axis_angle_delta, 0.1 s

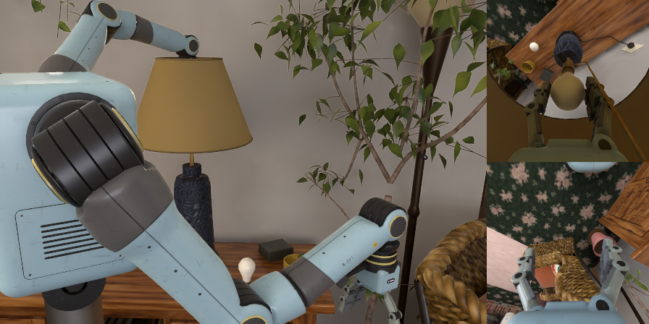R 516 -241 280, 0 0 -100, 0 100 0, 104. L 472 609 582, 4 1 -100, -40 92 -1, 61. Camera -44 -745 812, 46 85 -27, 88 -47 1

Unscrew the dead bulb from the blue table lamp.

right position: 0.0 0.0 0.0
left position: -0.1 0.0 0.0; rotation: 0.00 0.01 -1.00 17.5; gripper: 7.0
